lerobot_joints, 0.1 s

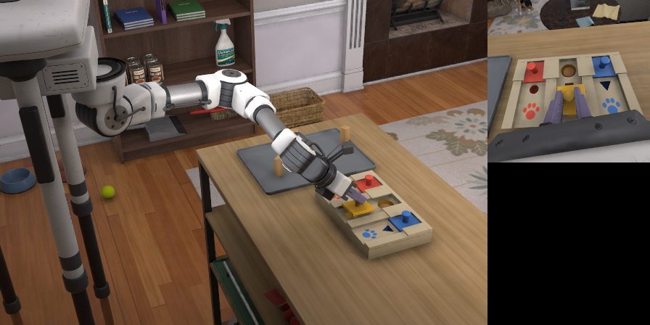R joints -32 82 96 110 146 88 -101, 821 -155 78, 71 13 -69, 29 -95 11, 21. Torso joints 631. Base. Camera 374 -1357 966, 12 84 -53, 99 -16 -4
{"j1.pos": -32.3, "j2.pos": 81.8, "j3.pos": 96.0, "j4.pos": 110.5, "j5.pos": 145.8, "j6.pos": 87.9, "j7.pos": -100.5, "grip.pos": 19, "t1.pos": 631.2, "forward.pos": 0.0, "left.pos": 0.0, "turn_left.pos": 0.0}

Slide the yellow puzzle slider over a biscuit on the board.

{"j1.pos": -32.3, "j2.pos": 81.4, "j3.pos": 97.4, "j4.pos": 110.3, "j5.pos": 147.1, "j6.pos": 87.7, "j7.pos": -100.7, "grip.pos": 17, "t1.pos": 631.2, "forward.pos": -0.2, "left.pos": 0.0, "turn_left.pos": 0.0}
